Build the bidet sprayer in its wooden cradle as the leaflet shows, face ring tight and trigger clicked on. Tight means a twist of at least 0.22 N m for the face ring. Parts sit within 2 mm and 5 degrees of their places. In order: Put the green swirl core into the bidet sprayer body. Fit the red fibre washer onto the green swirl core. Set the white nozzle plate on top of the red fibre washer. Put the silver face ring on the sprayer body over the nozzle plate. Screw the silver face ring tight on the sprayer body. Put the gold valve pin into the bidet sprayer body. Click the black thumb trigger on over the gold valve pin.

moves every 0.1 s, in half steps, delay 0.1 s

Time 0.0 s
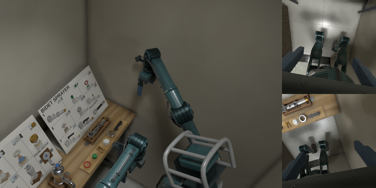C545 R538734495500600499555501584110e572703433 L527759393500600500556500583110e492717327

hold
B500502500
B502506500
B503512500
B505519499
B506524499
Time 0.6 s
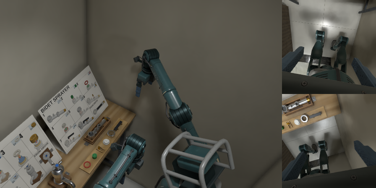C545 R536734492500600499555501584110e571703431 L524759391500600500556500583110e490717325

B507529499
B508532499
B508534499
B508534499
B509535499
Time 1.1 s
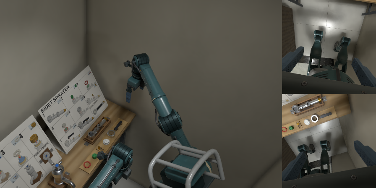C545 R523734481500600499555501583110e559703420 L511759379500600500556500583110e478717314

B509534499
B508531499
B507527499
B505523499
B504518499
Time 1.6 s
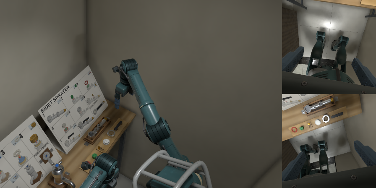C545 R511734469500600499555501583110e546703408 L499759368500600500556500583110e465717302

B503512499
B502505500
hold
hold
hold
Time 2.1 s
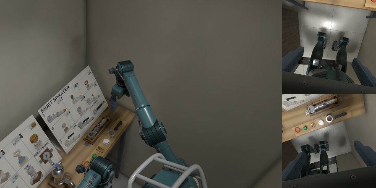C545 R508734466500600499555501583110e542703404 L495759365500600500556500583110e460718299

hold
R484500520510494503460
R467502543519488506460e479516510
R446504566529482511460
R431504581537476514460
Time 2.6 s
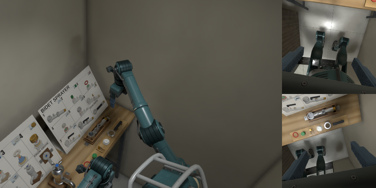C545 R503734473496600509551494586092e540704406 L495759365500600500556500583110e460717299

R425502590542474517460
R425500594547472515460
R427492598551474510500
R430486603558474503500e479526526
R434482603563474499500
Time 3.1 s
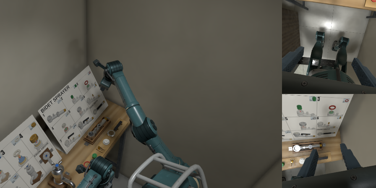C545 R484734498479587545531462587047e534711413 L495759365500600500556500583110e460717299

R438476604567474495500
R446470603572478488500
R455462600577480480500
R466452585577484474500
R478446570578490469500
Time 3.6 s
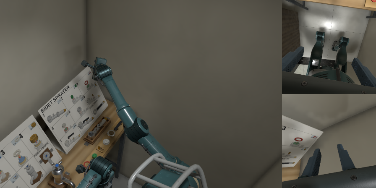C545 R470726525473547584508414550038e527721420 L495759365500600500556500583110e460717299

R488438553576494464500
R494434540575496460500
R497428524573500460500
R499426508573502460500
R499426492569502457500
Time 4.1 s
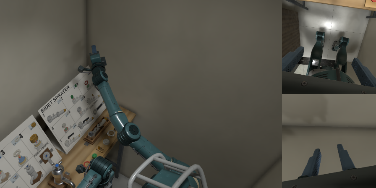C545 R468709537476491597473405485038e519735423 L495759365500600500556500583110e460717299

R498426482565504459500
R497426470563508461500
R494430461561508463500
R492432449559508462500
R489432436559510460500
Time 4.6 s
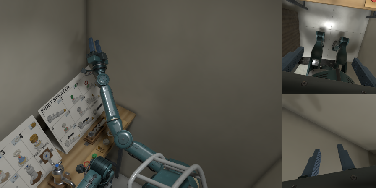C545 R467689530469448580441444441038e515752427 L495759365500600500556500583110e460717299

R482434426561510459500
R476438413563510457500
R471446402563512455500
R466456392563514455500
R462470389561512457500
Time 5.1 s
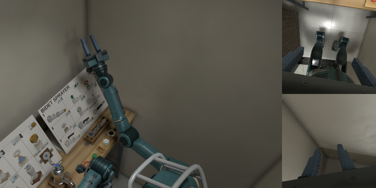C545 R461672506450427548424510436038e522766441 L495759365500600500556500583110e460717299

R458486389559512458500
R456500390559512458500e570482560
R454518394557510458500
R453536402553510456500
R452554410549508455500
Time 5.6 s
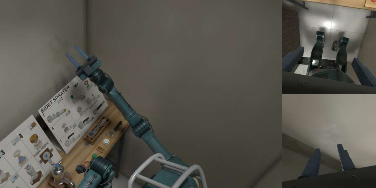C545 R448672477426435517434567465038e537765456 L495759365500600500556500583110e460718299

R454570422543508455500
R458588441537506454500
R463600458531504453500
R470612479523504452500e541466515
R479618494515506453500e535476512
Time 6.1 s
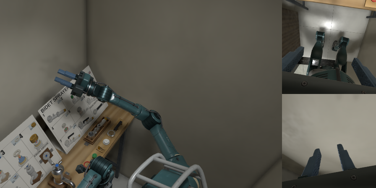C545 R436696460405469505469595498038e549756463 L495759365500600500556500583110e460718299

R489620507505506454500e529486509
R498620514497504453500e523496509
R506620519491504453500e519496506
R516620520485506452500
R524620515479508451500
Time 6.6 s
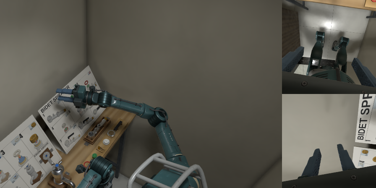C545 R434729463401512509512599498038e557753465 L495759365500600500556500583110e460718299

R532618506476508449500
R541618495474510445500e506498503
R548612481472510445500e502492500
R556604466472510443500e496494498
R553588462476508447500e491494495
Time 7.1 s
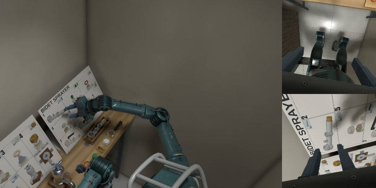C545 R445760462420559508556579474038e559753466 L495759365500600500556500583110e460717299

R533550474485504468500
R511516491
R502502498498500498500
hold
R498498500
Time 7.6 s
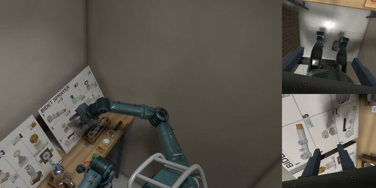C545 R451770458434575504569563466038e558752466 L495759365500600500556500583110e460717299

R505506494499500494500
R533536472491504473500
R562562447485508452500
R580566435487508440500e481482488
R588556435491508437500
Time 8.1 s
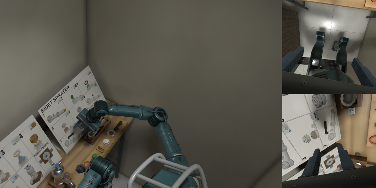C545 R460779450454589500581542459038e557752465 L495759365500600500556500583110e460717299

R587542443497508441500
R578532452500508450500
R558520466500506462500
R534510480501502476500
R515506492
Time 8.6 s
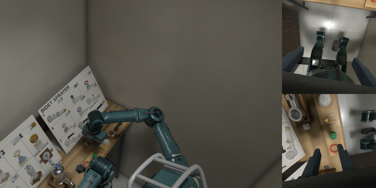C545 R479788438497600500588503453038e551748462 L495759365500600500556500583110e460718299

hold
hold
R500504500
R502524498
R504546498
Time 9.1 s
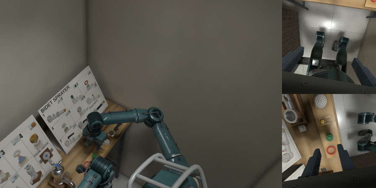C545 R480789437500600500588500453038e550749462 L495759365500600500556500583110e460718299

R502558500
R502562500
R500560500e505522507
R500556500e504516504
R500542500
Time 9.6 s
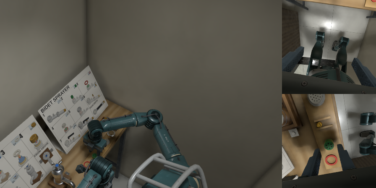C545 R481805437500600500588500453038e551755464 L495759365500600500556500583110e460718299

R500528500
R500514500
hold
hold
R500500500500500500483
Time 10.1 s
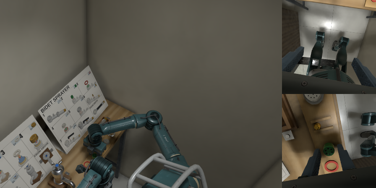C545 R481810437500600500588500453038e551758464 L495759365500600500556500583110e460717299

hold
hold
hold
R500496502
R500474504500500500495
R497448508
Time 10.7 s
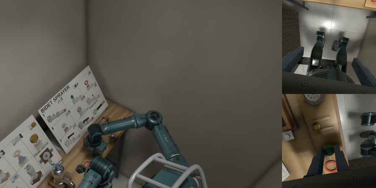C545 R481810437500600500588500453024e552758464 L495759365500600500556500583110e460718299

R491434529
R484430557
R479446582
R475464594
R476488592
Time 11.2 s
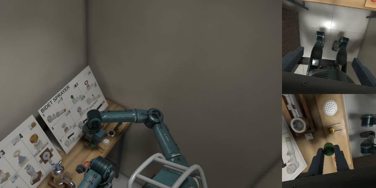C545 R478794449500600500588500453024e551752463 L495759365500600500556500583110e460717299

R478502586
R485514561
R492518535
R496512514
R498504504
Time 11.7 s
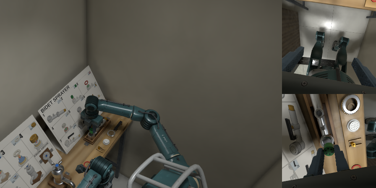C545 R473795467500600500589500453024e547753461 L495759365500600500556500583110e460717299

hold
hold
R498518500e502500500
R496534500
R498534500
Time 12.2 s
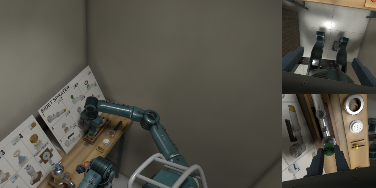C545 R472798468500600500588500453024e547753461 L495759365500600500556500583110e460718299

R500528500
R500522500
R500518500
R500510500
R500504500
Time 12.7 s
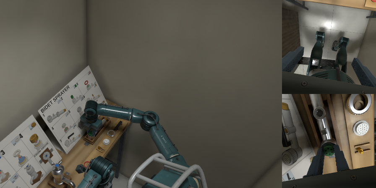C545 R472804468499600500588501453024e547757462 L495759365500600500556500583110e460718299

hold
hold
R500502500500500500524
hold
hold
hold
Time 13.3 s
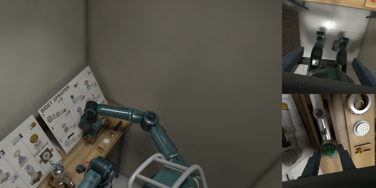C545 R472805468500600500588501453043e547757462 L495759365500600500556500583110e460718299

hold
hold
R500490496
R499472488500498500500
R500464466500494500500
R499470436500490500500
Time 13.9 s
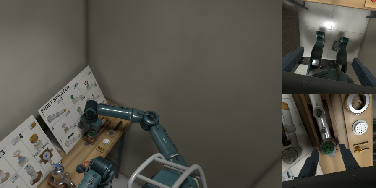C545 R472802467500600500589500454048e547756461 L495759365500600500556500583110e460718299

R499482415500490500500
R499492405500490500500e491486493
R499498401500490500500
R499504401498490500500
R500510409498490500500
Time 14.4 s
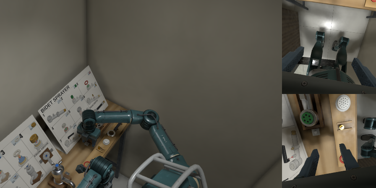C545 R472797444499600501593501462048e545752460 L495759365500600500556500583110e460717299

R501514422498490500500
R501516440500492500500
R500520462500494500500
R500516482498496500500
R501508494498498500500
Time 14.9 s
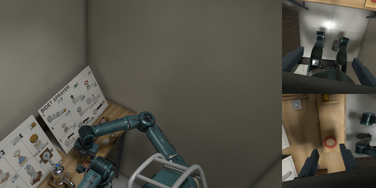C545 R472801426499600501595501470048e541754457 L495759365500600500556500583110e460718299

hold
hold
hold
R502520502
R504538502
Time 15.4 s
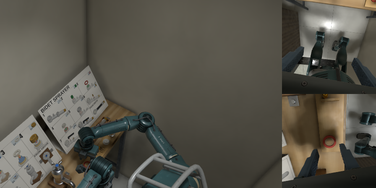C545 R472803425499600500596501471048e541754457 L495759365500600500556500583110e460718299

R504546500e502516504
R502540500e500512502
R500532500
R500522500
R500512500
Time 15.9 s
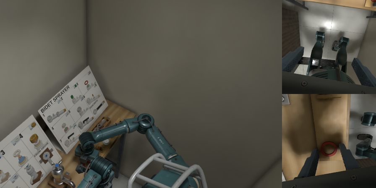C545 R473813425499600500596500471048e541759458 L495759365500600500556500583110e460718299

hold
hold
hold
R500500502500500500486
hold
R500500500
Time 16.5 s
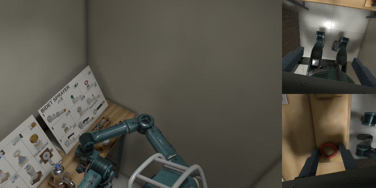C545 R473814425499600500596500471042e541759458 L495759365500600500556500583110e460718299

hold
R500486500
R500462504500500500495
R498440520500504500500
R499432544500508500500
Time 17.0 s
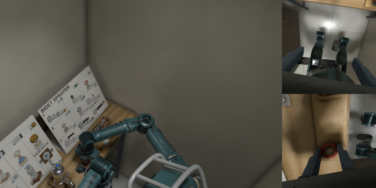C545 R473810426499600500596501471037e541758458 L495759365500600500556500583110e460718299

R500438570500510500500
R500452589500510500500
R499468600500510500500e519486508
R498484604500510500500e511488505
R499494602502510500500
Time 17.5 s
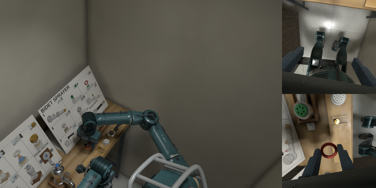C545 R472796445499600499593500463037e546753460 L495759365500600500556500583110e460718299

R500504593502510500500
R500514570502508500500
R501518546502506500500
R499514524
R499506508500502500500
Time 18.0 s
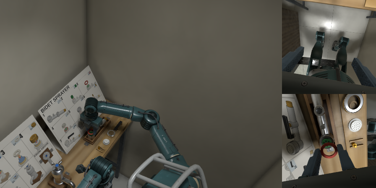C545 R472797467499600500589501455037e547754461 L495759365500600500556500583110e460718299

hold
hold
R500516500
R500532500
R500534502
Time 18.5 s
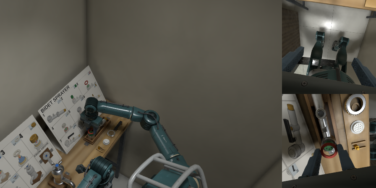C545 R472799468499600500589501454037e547755461 L495759365500600500556500583110e460718299

R500522502
R500512500
hold
hold
R500502500500500500511
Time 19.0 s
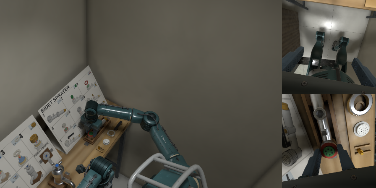C545 R472804468499600500589501454037e547757462 L495759365500600500556500583110e460718299

hold
hold
hold
R500488498
R502470498
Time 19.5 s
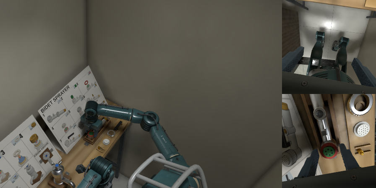C545 R472805468499600500589501454048e547757462 L495759365500600500556500583110e460718299

R517456496
R542454489
R562468483e562482525
R577490478e575492529
R573512480
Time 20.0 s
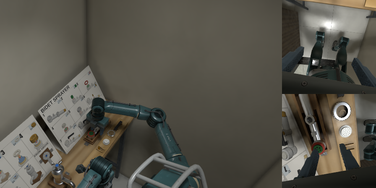C545 R482795465499600500589501454048e555753465 L495759365500600500556500583110e460717299

R560528485
R540532488
R521530494
R508522497
hold
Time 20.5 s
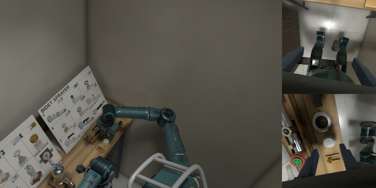C545 R494802462499600500589501454048e569756469 L495759365500600500556500583110e460717299

R500502500
hold
hold
R500524502498500500494
R500548504
R500550504500500500500
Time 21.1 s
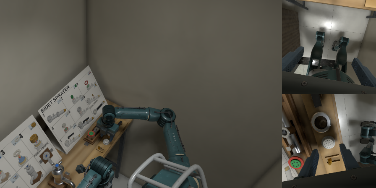C545 R494804462499600500589501454047e569758470 L495759365500600500556500583110e460717299

R500534502
R500516500
hold
hold
hold
R500500500500500500483
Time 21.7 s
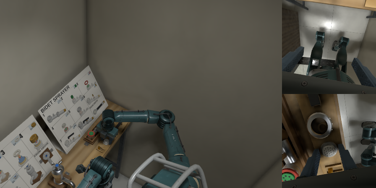C545 R494812462499600500589500454042e569761470 L495759365500600500556500583110e460717299

hold
hold
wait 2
R498500500500500500495
R498488500
R498468500
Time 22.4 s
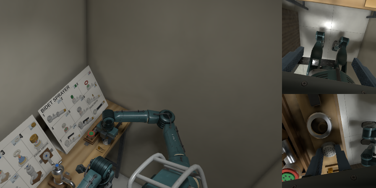C545 R494812462499600500589500454028e569761470 L495759365500600500556500583110e460717299

R490446501e491472495
R477432505
R456432511
R436446517
R428468518
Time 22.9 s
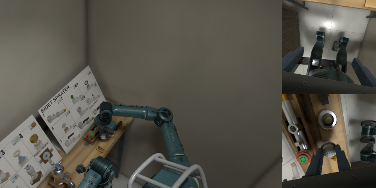C545 R489798464499600499589500454028e563755468 L495759365500600500556500583110e460717299

R430488516
R444504514
R465514510
R483514506
hold
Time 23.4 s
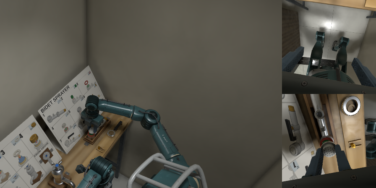C545 R473795467500600499589500454028e547753461 L495759365500600500556500583110e460717299

hold
hold
R500516500
R500530500
R500530502
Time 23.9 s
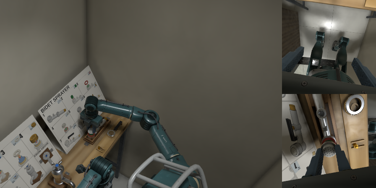C545 R472797468499600500589501454028e546754461 L495759365500600500556500583110e460717299

R500520500
Re504496500
R500504500
hold
hold
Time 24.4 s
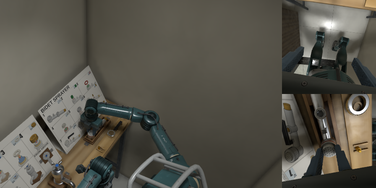C545 R472802468499600500589500454028e547755461 L495759365500600500556500583110e460718299

R500502500500500500528
hold
hold
hold
R500498500
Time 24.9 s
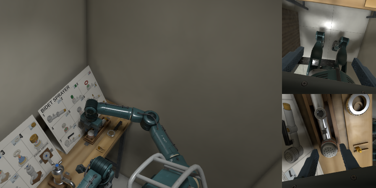C545 R472802468499600499589500454053e547756461 L495759365500600500556500583110e460718299

hold
R502490500500498500500
R504478500500494500500
R518472504500486500500
R535478510500478500500
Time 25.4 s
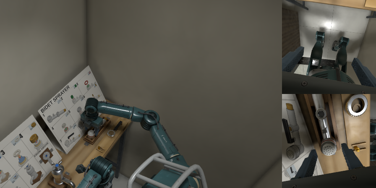C545 R473799468499600500590500457056e547755461 L495759365500600500556500583110e460718299

R555488514500470500500
R570496518500466500500
R578502519500466500500
R578510519500466500500
R566516518498470500500
